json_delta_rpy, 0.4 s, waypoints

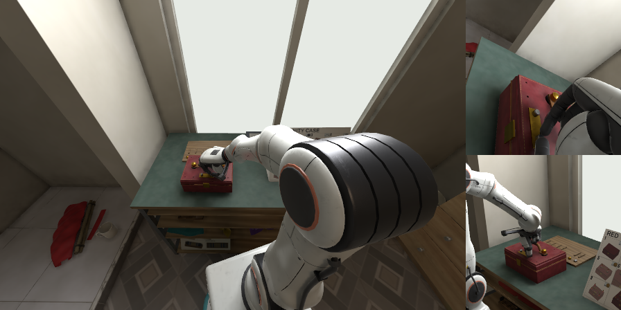R 542 79 107, 16 1 -99, 73 67 13, 0, tips 25 52 155, 26 79 157, 9 64 89, -14 61 80, -31 59 72. Base. Camera 20 131 708, 70 -22 -67, -30 -95 0

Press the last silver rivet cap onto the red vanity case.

{"arm": {"position": {"x": -0.3, "y": 0.0, "z": 0.1}, "grip": 0.03, "thumb": {"thumb_x": 0.0, "thumb_y": -4.8, "thumb_z": -0.1}, "index": {"index_x": -1.0, "index_y": 5.8, "index_z": -0.2}, "middle": {"middle_x": 0.0, "middle_y": -1.0, "middle_z": 2.0}, "ring": {"ring_x": -0.9, "ring_y": -0.7, "ring_z": 1.1}, "little": {"little_x": 0.0, "little_y": 0.0, "little_z": 2.0}}, "base": {"forward": 0.0, "left": 0.1, "turn_left": 0.0}}
